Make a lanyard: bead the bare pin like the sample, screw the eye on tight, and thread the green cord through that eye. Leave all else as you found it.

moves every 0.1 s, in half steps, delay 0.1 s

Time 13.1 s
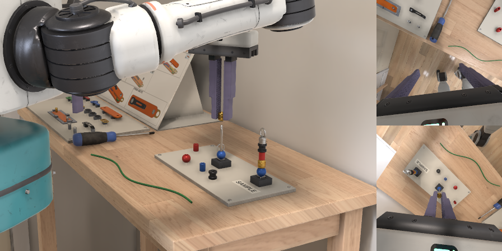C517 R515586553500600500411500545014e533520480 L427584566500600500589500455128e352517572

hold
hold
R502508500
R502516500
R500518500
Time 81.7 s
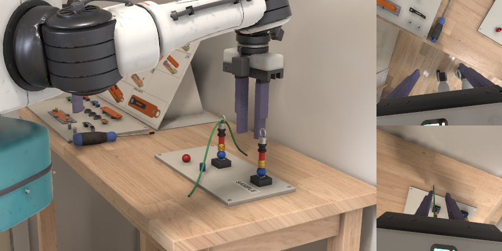C517 R531598566500600500564500423040e525523491 L427584566500600500589500455128e352517572

R500426500
R496418498
R492416496
R476430486e496458488
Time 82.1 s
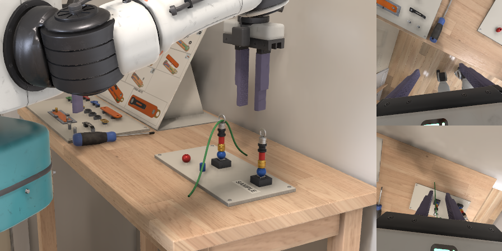C517 R531581566500600500564500423040e524516491 L427584566500600500589500455128e352517572

R450456472
R432480462
R426492460
R424496460
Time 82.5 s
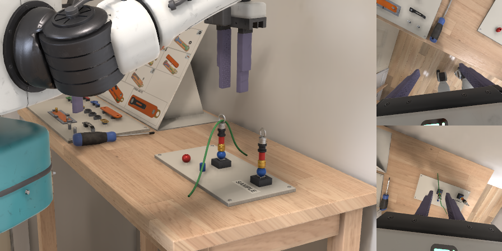C517 R519573559501600500564500423040e526509485 L427584566500600500589500455128e352517572

R424498460
R424498458
R426498460
R438498466
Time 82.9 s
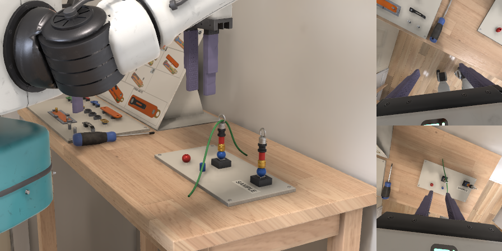C517 R502572550501600500564500423040e528506480 L427584566500600500589500455128e352517572

R456500476
R474500486
hold
hold
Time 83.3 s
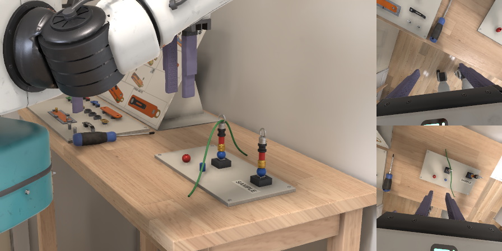C517 R494572545501600500564500423040e528504478 L427584566500600500589500455128e352517572

hold
hold
hold
hold
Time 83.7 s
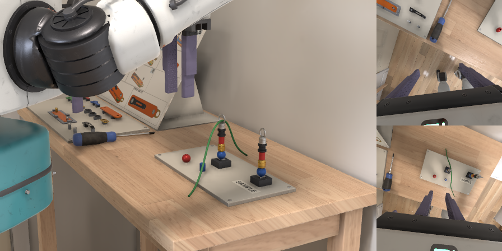C517 R494572545500600500564500423040e528504478 L427584566500600500589500455128e352517572

hold
hold
hold
hold
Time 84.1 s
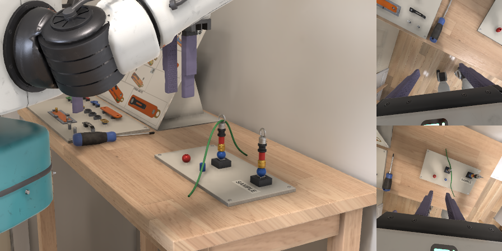C517 R494572545500600500564500423040e528504478 L427584566500600500589500455128e352517572

hold
hold
hold
hold
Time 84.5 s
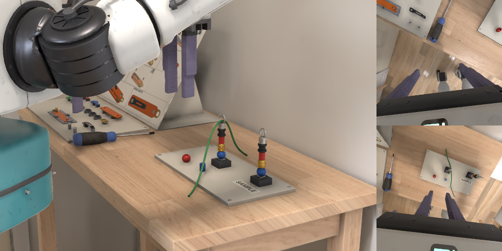C517 R494572545500600500564500423040e528504478 L427584566500600500589500455128e352517572

done
